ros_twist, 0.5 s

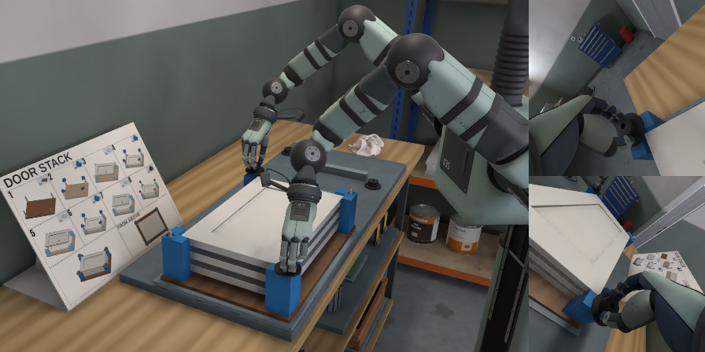R 520 -334 161, 0 0 -100, 63 78 0, 25, tips 12 20 104, 20 55 105, 6 58 105, -8 34 50. L 483 139 157, -1 1 -100, -25 -97 -1, 24, tips 13 -20 104, 21 -57 105, 6 -55 104, -9 -34 51. Base. Camera 614 996 716, -8 -91 -41, -100 7 3

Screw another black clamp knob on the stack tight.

right_twist: {linear: {x: 0.002, y: 0.001, z: 0.001}, angular: {x: 0.02, y: -0.01, z: -1.97}}
right_gripper: {position: 0.010}
right_thumb: {thumb_x: 0.001, thumb_y: 0.002, thumb_z: 0.000}
right_index: {index_x: -0.001, index_y: -0.003, index_z: 0.000}
right_middle: {middle_x: 0.000, middle_y: -0.003, middle_z: -0.001}
right_ring: {ring_x: 0.000, ring_y: 0.002, ring_z: -0.004}
left_twist: {linear: {x: 0.000, y: -0.001, z: -0.002}, angular: {x: -0.03, y: 0.00, z: -2.06}}
left_gripper: {position: 0.010}
left_thumb: {thumb_x: -0.003, thumb_y: 0.021, thumb_z: 0.007}
left_index: {index_x: 0.000, index_y: -0.013, index_z: 0.005}
left_middle: {middle_x: 0.000, middle_y: -0.008, middle_z: 0.002}
left_ring: {ring_x: 0.000, ring_y: -0.004, ring_z: -0.007}
cmd_vel: {linear: {x: 0.000, y: 0.000}, angular: {z: 0.000}}
